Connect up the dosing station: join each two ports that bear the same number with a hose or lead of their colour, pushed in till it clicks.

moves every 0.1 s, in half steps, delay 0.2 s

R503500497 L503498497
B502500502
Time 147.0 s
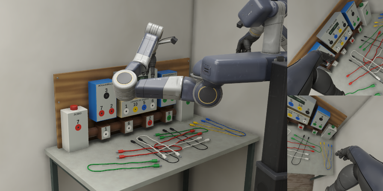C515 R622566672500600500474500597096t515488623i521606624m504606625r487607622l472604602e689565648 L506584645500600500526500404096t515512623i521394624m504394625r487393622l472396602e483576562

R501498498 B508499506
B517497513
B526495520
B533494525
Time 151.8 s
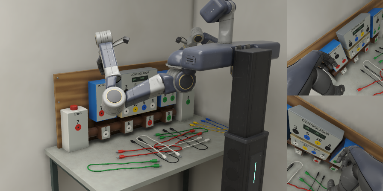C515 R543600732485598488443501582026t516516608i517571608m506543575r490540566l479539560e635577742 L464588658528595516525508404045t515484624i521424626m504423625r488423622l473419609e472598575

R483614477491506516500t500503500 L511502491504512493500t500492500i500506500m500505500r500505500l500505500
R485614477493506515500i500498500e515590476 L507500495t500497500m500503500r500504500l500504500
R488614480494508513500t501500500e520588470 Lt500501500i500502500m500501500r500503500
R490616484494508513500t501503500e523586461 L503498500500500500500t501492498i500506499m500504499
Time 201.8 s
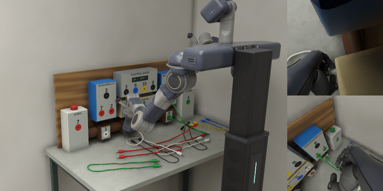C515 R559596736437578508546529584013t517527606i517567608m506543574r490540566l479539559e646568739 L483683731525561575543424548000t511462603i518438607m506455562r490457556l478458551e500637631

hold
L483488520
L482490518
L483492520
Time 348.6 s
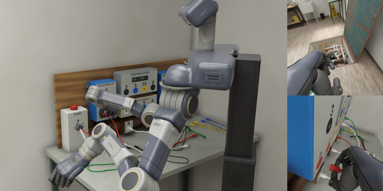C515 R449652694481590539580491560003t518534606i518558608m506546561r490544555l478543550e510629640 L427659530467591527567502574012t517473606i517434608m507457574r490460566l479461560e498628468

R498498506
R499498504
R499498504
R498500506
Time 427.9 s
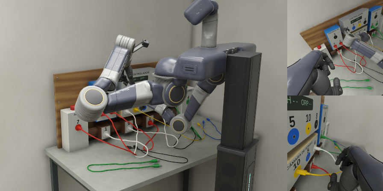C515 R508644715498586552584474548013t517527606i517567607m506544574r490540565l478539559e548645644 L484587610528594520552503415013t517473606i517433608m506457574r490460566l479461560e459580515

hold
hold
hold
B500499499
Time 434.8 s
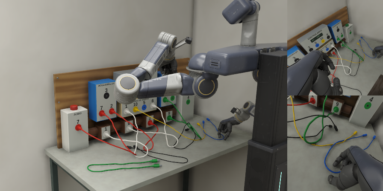C515 R616691723471594481444500583014t515527624i515567625m506544574r490540566l479539560e662649637 L537587649532594511525503403013t517473606i517433608m506457574r490460566l479461560e484580565

hold
hold
Rt499504500i500493500
Rt499504500i500493500
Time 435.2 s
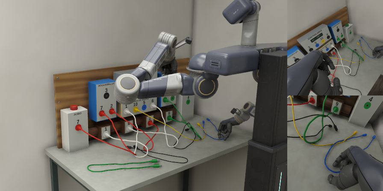C515 R616691723471594481444500583011t516529624i515566626m506544574r490540566l479539560e662649637 L537587649532594511525503403013t517473606i517433608m506457574r490460566l479461560e484581565

Rt499504500i500493499
Rt500504500i501491499
Rt500504500i501491499
Rt500503500
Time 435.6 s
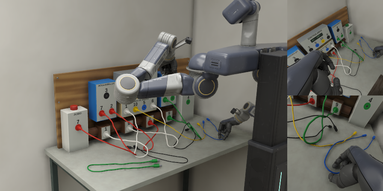C515 R616691723471594482444499583004t515533624i515560626m506544574r490540566l479539560e662649637 L537587649532594511525503403013t517473606i517433608m506457574r490460566l479461560e484581565

Rt499504500i501494499
Rt499504500i501495499
Rt499504500
Rt499505500i501497500
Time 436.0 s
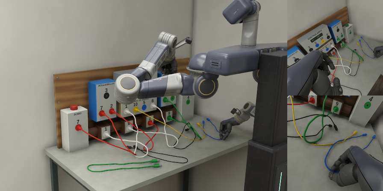C515 R616691723472594481444500583000t516536624i517552625m506544574r490540566l479539560e662649637 L537587648532594511525503403013t517473606i517433608m506457574r490460566l479461560e484580565

Rt498506500i500497500
Rt499507499
Rt499509499i500497499
hold
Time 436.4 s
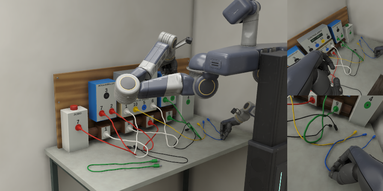C515 R616690722472594481444500583000t516538626i517550625m506544574r490540566l479539560e662649637 L537587648532594512525503403013t517473606i517433608m506457574r490460566l479461560e484580565

hold
Rt500517493i503485494m500500499r500500499l500500499
Rt502530486i506473486m500500497r500500497l500500497
Rt504539479i508465478l501500497
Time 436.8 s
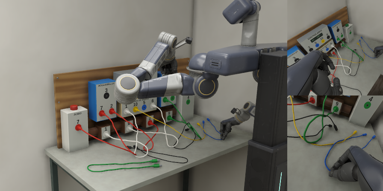C515 R616690723472594481444500583000t516539626i517550625m506544574r490540566l479539560e662649637 L537587648532594512525503403013t517473606i517433608m506457574r490460566l479461560e484580565

Rm500500497r500500497
Rm500500497r500500497l501501498
Rm500500497l501500498
Rm500500497r500500497l500500498
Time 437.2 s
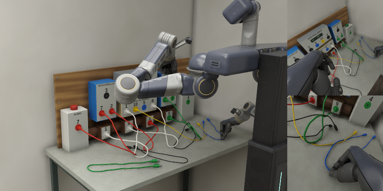C515 R616691723472594481444500583000t516540626i517548624m506544570r490540562l479540556e662649637 L537587648532594512525503403013t517473606i517433608m506457574r490460566l479461560e484580565

Rm500500497r500500497l500500498
Rm500500497l500500498
R498510499m500500497r500501497l500501498
R494510492m500500497l500501498
R484510481m500501498
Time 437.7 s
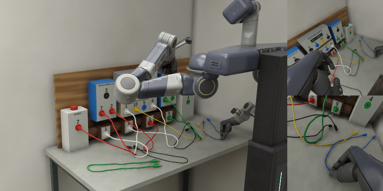C515 R616691723472594481444500583000t516540626i517548624m506544566r490540559l479540553e662649637 L537587648532594512525503403013t517473606i517433608m506457574r490460566l479461560e484580565

R472512471m500501498r499501499l500501499
R466512460t507537480l500501499
R461512451r500502499
R458512448
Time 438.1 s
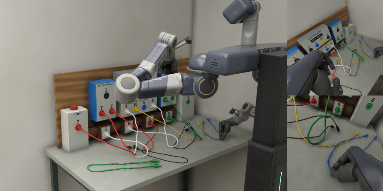C515 R612690719472594481444500583000t511542625i517548625m506545563r490541557l478541552e666647634 L537587649532594511525503403013t517473606i517433608m506457574r490460566l479461560e484580565

R458512448r500501499
R458504451t506490505i497516507m500499503r500500502l501499502
R459502452t506490505i497515507m500498506r500498505l501498504
R461502451t506487505i498515506m500498507r500498506l501498505
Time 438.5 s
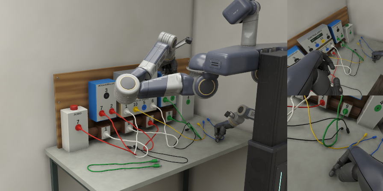C515 R603692709472594481444500583000t509556618i520534618m506546562r490543556l478542551e672644630 L537587649532594511525503403013t517473606i517433608m506457574r490460566l479461560e484580565

R460506448t507490504m500499508r500499506l500499505
R459506449i499510503m500499507r500499504
R461506451t506492504i500508502m500500505r500500503l500500503
R461506451t506492504i500508502
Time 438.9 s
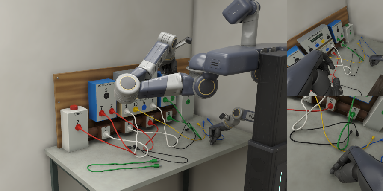C515 R594691699472594481444500583000t508551620i518543623m506544569r490541563l479539557e674642627 L537587649532594511525503403013t517473606i517433608m506457574r490460566l479461560e484580565

R461506451t506492504i500509503m500500502r500500501
R459506449t506491504r500500501
R459506449t505491504
R461506451m500500501
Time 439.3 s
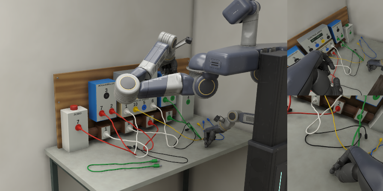C515 R585691689471594482444499583000t508550621i519544623m506544573r490541565l479539559e673642626 L537587649532594511525503403013t517473606i517433608m506457574r490460566l479461560e484580565

R461506451
R461508451t505492503i500508502m500500501
R462508452
R464508453
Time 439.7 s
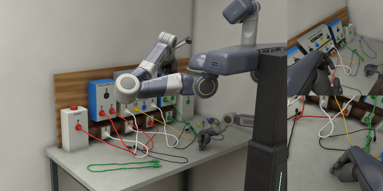C515 R575691679471594481444499583000t508549621i519545623m506543573r490541566l479539559e671643625 L537587649532594511525503403013t517473606i517433608m506457574r490460566l479461560e484580565

R464506453i500508502
R468506457t504492503i501508502
R472508463
R476508469t504494502i501506502
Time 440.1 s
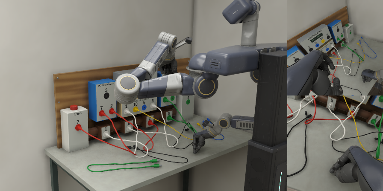C515 R567691670471594481444500583000t508549621i519545623m506543574r490541566l479539559e669644626 L537587649532594511525503403013t517473606i517433608m506457574r490460566l479461560e484580565

R485506477t504497501i501502501
R493498486t504501500i502499499m500500498r500500499l500500499
R500484494t505507497i503493496m500500497r500500497l500500498
R501458498t504505498i503496497r500500498
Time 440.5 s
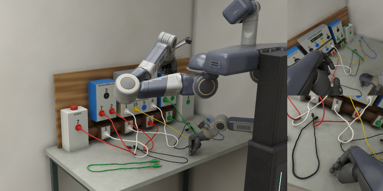C515 R562691664472594481444500583000t509549620i520544623m506543574r490541566l479539559e667646628 L537587649532594511525503403013t517473606i517433608m506457574r490460566l479461560e484580565

R503434500t502491502i500507502m500499500r499500500l501500500
R503430500t501477504i498523505m500500502r500500502l500500502
R503442500t500473504i496528505m500500503r500500502
R501464498t501480503r500500502
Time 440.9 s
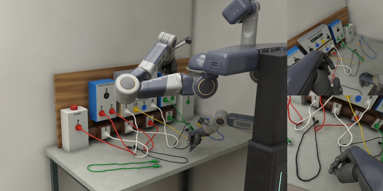C515 R562681664472594481444500583000t511549620i523543622m506543572r490541564l479539558e666646629 L537587649532594511525503403013t517473606i517433608m506457574r490460566l479461560e484580565

Rt501491501m500500501
R503498500i498502500
Rt502500500
Ri498499500
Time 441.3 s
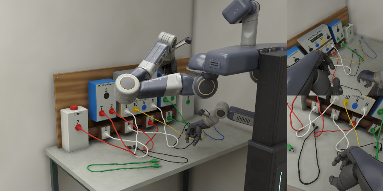C515 R562674664472594481444500583016t512525624i519569626m506543574r490540566l478539559e665647630 L537587649532594511525503403013t517473606i517433608m506457574r490460566l479461560e484580565

hold
R503500503t501501501i499498500
R511500512t501507499i500491498m500500499r500500499
R522500524500498497500t501501500i499499499m500501500r500499500
R538500545498498493500t501500500m500501500
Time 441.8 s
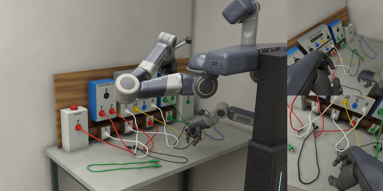C515 R562675664472594481444500583014t514526624i516567626m506543574r490540566l478539559e665647629 L537587649532594511525503403013t517473606i517433608m506457574r490460566l479461560e484580565

R553502567496498489500m500500501
R567504581496496486500
R571502589496494486500r500501500
R574502592496492489500
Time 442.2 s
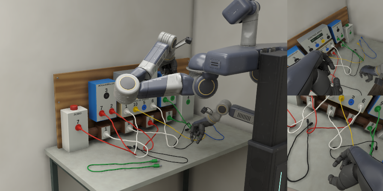C515 R571675676478595478443506582013t515527624i516566625m506544575r490540566l478539559e663647627 L537587649532594511525503403013t517473606i517433608m506457574r490460566l479461560e484580565

R575502591498492493500
R575502591501490498500m500500499
R577500592502488504500
R577500592502486507500
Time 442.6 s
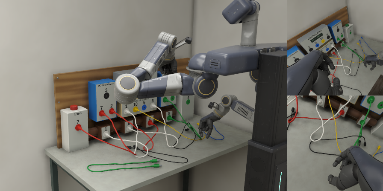C515 R588676696486596475439511579013t515527624i516566625m506544575r490540566l478539559e653650630 L537587649532594511525503403013t517473606i517433608m506457574r490460566l479461560e484580565

R577500592502486510500
R577500592502486510500
R576500589502486510500
R569500580503486508500
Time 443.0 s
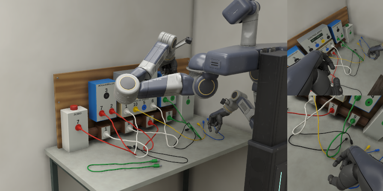C515 R604676716482595475431506572013t515527624i516566625m506544574r490540566l478539559e639653644 L537587649532594511525503403013t517473606i517433608m506457574r490460566l479461560e484580565

R559500569502488507500
R542500549502492504500
R526498528502496501500
R512498510
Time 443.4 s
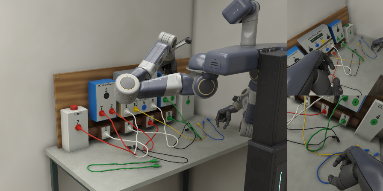C515 R618676733478594474424500565013t515527624i516566625m506544574r490540566l478539559e632651663 L537587649532594511525503403013t517473606i517433608m506457574r490460566l479461560e484580565

hold
hold
hold
R497504497t500503500i499498500
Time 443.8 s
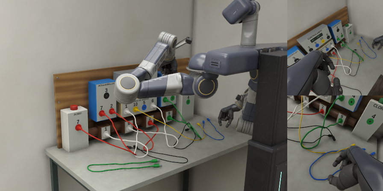C515 R620676735478594474424500565013t515527624i516566625m506544574r490540566l478539559e631651665 L537587649532594511525503403013t517473606i517433608m506457574r490460566l479461560e484580565

R494510495t500504500i499497500
R491516492t500504500i500497500
R488518490t500504500i500496500
R488520490t500503500i500496500
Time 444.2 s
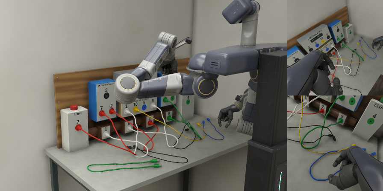C515 R619677735478594474424500565009t515530624i515565625m506544574r490540566l478539559e632651663 L537587649532594511525503403013t517473606i517433608m506457574r490460566l479461560e484580565

R488520490t500503500i500496500
R488520490t500503500i501496500
R488520490t500503500i501496500
R488522490t500503500i501496500
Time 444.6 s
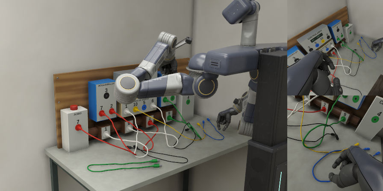C515 R616682733478594474424500565003t515534624i516560625m506544574r490540566l478539559e632652659 L537587649532594511525503403013t517473606i517433608m506457574r490460566l479461560e484580565

R489524491t500504500i500496500
R492528494i500496500
R495530493t500504500i500496500
R493524486t500504500i501496500
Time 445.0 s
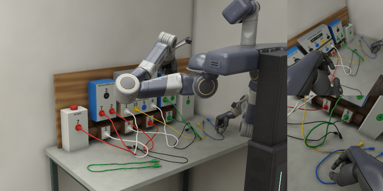C515 R613687731478594474424500565000t515538624i516556625m506544574r490540566l478539559e633653656 L537587649532594511525503403013t517473606i517433608m506457574r490460566l479461560e484580565

R485516477t500504500
R478508468500498500500t500504499i501495498
R474508459t502514494i503483493m500500498r500500498l501500498
R473508458t503525488i505471486m500500497r500500497
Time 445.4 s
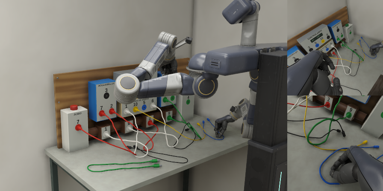C515 R610691728478594474424500565000t515542624i517554626m506544574r490540566l478539559e635653651 L537587649532594511525503403013t517473606i517433608m506457574r490460566l479461560e484580565

R473506461t505531483i505464480m500500497r500500497l501500497
R474506459m500500497r500500497
R473506458499500502500t508528485i505467480m500500497r500500497l501500498
R473502461t509522488i504481486m500500497r500500497l500500498
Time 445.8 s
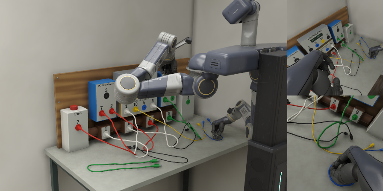C515 R605691720479594474423500564000t509550620i519543623m506544571r490540563l479540557e640653642 L537587649532594511525503403013t517473606i517433608m506457574r490460566l479461560e484581565

R473500461t510520490i504483488m500500497r500500497l500500498
R474500459t510520490i504485489m500500497r500500497l500500498
R473500461m500500497r500501497l500501498
R474500462m500500497l500501498
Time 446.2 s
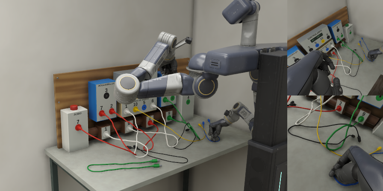C515 R598692712478594474423500564000t509555618i520534618m506546569r490540560l479540554e645652635 L537587649532594511525503403013t517473606i517433608m506457574r490460566l479461560e484580565

R474500462m500500497l500501498
R474500462m500500497r500501499
R474500462l500501499
R474500462r499501499
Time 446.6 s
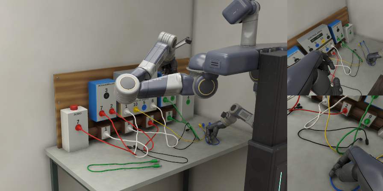C515 R592692704478594474423500564000t509556618i520534618m506547567r490541557l478541552e651650629 L537587649532594511525503403013t517473606i517433608m506457574r490460566l479461560e484580565

R474500462r499501499
R474500462
R474500462r500501499
R476500464
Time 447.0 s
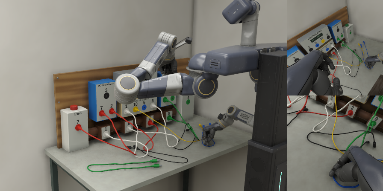C515 R586692696478594474423500564000t509556618i520534618m506547566r490542556l478542551e655648625 L537587649532594511525503403013t517473606i517433608m506457574r490460566l479461560e484580565

R474500462
R473500464
R473500464e520494498
R474500462e518496500
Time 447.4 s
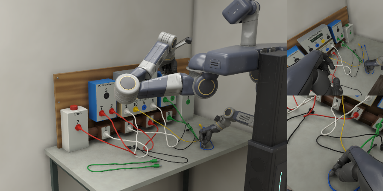C515 R580692688478594474423500564000t509556618i520534618m506547566r490543556l478542551e659647623 L537587649532594511525503403013t517473606i517433608m506457574r490460566l479461560e484580565

R474500462
R476500464
R476500464
R474500462
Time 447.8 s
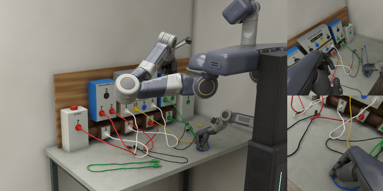C515 R574692680478594474423500564000t509556618i520534618m506547566r490543556l478542551e662646623 L537587649532594511525503403013t517473606i517433608m506457574r490460566l479461560e484580565

R476498464
R485492477
R495482493
R508468509
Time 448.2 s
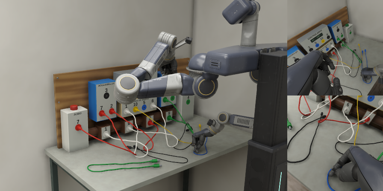C515 R569691672478594474423500564000t509556618i520534618m506547566r490543556l478542551e663646623 L537587649532594511525503403013t517473606i517433608m506457574r490460566l479461560e484580565

R516456519
R506448505
R493444486t506488506i497516507m500498499r500500502l501499501
R485450477t506487505i498517507m500496502r500498505l501498504
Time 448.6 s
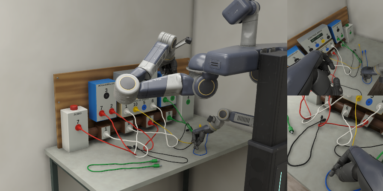C515 R570684674478594474423500564000t509556618i520534618m506547566r490543556l478542551e663646624 L537587649532594511525503403013t517473606i517433608m506457574r490460566l479461560e484580565

R487464478t507503500i501500500m500498499r500500502l501500501
R492480488t507498502i501505502
R498492496t505496502i499507503m500500499r500500499l500501500
Ri499508503m500499501r500499501l500499501
